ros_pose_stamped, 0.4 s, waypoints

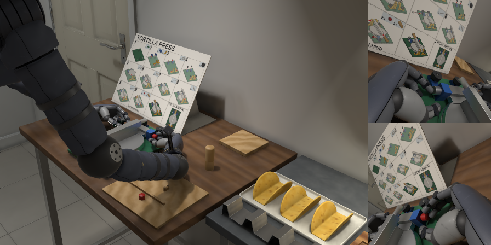R 517 -65 47, -7 97 -21, 100 8 0, 20, tips 14 29 125, 24 65 126, 6 64 125, -10 40 66, -22 40 59. L 503 104 41, 7 -95 -31, -100 -8 0, 10, tips 16 -29 124, 15 -65 125, 7 -43 74, -10 -40 66, -21 -39 60. Base. Camera -185 -988 699, 59 66 -46, 75 -66 0
right_pose: {position: {x: 0.5175, y: -0.0653, z: 0.0474}, orientation: {x: -0.529, y: -0.571, z: -0.427, w: 0.460}}
right_gripper: {position: 0.0205}
right_thumb: {thumb_x: 0.0145, thumb_y: 0.0289, thumb_z: 0.1246}
right_index: {index_x: 0.0240, index_y: 0.0645, index_z: 0.1256}
right_middle: {middle_x: 0.0064, middle_y: 0.0643, middle_z: 0.1254}
right_ring: {ring_x: -0.0098, ring_y: 0.0402, ring_z: 0.0658}
right_little: {little_x: -0.0218, little_y: 0.0396, little_z: 0.0592}
left_pose: {position: {x: 0.5029, y: 0.1044, z: 0.0405}, orientation: {x: 0.594, y: -0.550, z: 0.430, w: 0.400}}
left_gripper: {position: 0.0096}
left_thumb: {thumb_x: 0.0155, thumb_y: -0.0293, thumb_z: 0.1242}
left_index: {index_x: 0.0151, index_y: -0.0646, index_z: 0.1250}
left_middle: {middle_x: 0.0066, middle_y: -0.0432, middle_z: 0.0742}
left_ring: {ring_x: -0.0097, ring_y: -0.0399, ring_z: 0.0661}
left_little: {little_x: -0.0212, little_y: -0.0391, little_z: 0.0595}
base: {forward: 0.0000, left: 0.0000, turn_left: 0.000}

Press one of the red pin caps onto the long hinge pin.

right_pose: {position: {x: 0.5176, y: -0.0566, z: 0.0468}, orientation: {x: -0.532, y: -0.566, z: -0.428, w: 0.462}}
right_gripper: {position: 0.0200}
right_thumb: {thumb_x: 0.0146, thumb_y: 0.0290, thumb_z: 0.1247}
right_index: {index_x: 0.0241, index_y: 0.0644, index_z: 0.1247}
right_middle: {middle_x: 0.0064, middle_y: 0.0644, middle_z: 0.1254}
right_ring: {ring_x: -0.0098, ring_y: 0.0403, ring_z: 0.0661}
right_little: {little_x: -0.0213, little_y: 0.0391, little_z: 0.0596}
left_pose: {position: {x: 0.5030, y: 0.0984, z: 0.0409}, orientation: {x: 0.593, y: -0.550, z: 0.430, w: 0.400}}
left_gripper: {position: 0.0095}
left_thumb: {thumb_x: 0.0156, thumb_y: -0.0299, thumb_z: 0.1242}
left_index: {index_x: 0.0142, index_y: -0.0651, index_z: 0.1254}
left_middle: {middle_x: 0.0066, middle_y: -0.0431, middle_z: 0.0742}
left_ring: {ring_x: -0.0098, ring_y: -0.0399, ring_z: 0.0660}
left_little: {little_x: -0.0214, little_y: -0.0395, little_z: 0.0592}
